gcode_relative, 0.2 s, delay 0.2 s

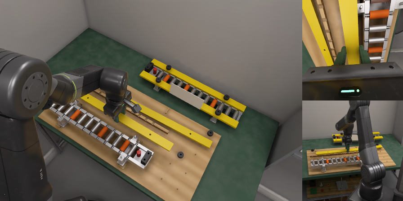R 410 -311 109, -1 -1 -100, -67 74 0, 33. Base. Camera -32 -258 905, 51 -21 -84, -28 -96 6

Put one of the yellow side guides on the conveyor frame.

G91 G1 X-14.8 Y40.2 Z5.0 A0.2 B-0.3 C0.0 S0.3
